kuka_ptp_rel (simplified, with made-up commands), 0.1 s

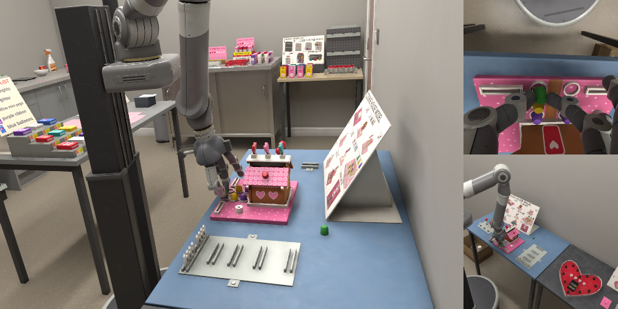R joints 51 56 1 137 -23 -23 -93, 304 -211 52, 19 5 -98, 22 97 9, 13, tips 0 -19 175, 30 94 177, 0 17 178, -30 99 175. Torso joints 987. Base. Camera 410 -1261 546, -6 94 -34, 100 4 -9

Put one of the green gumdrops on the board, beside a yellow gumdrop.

PTP_REL {A1 -0.04, A2 0.38, A3 -0.10, A4 -0.18, A5 0.09, A6 -0.26, A7 0.00}
GRIP(0.0)
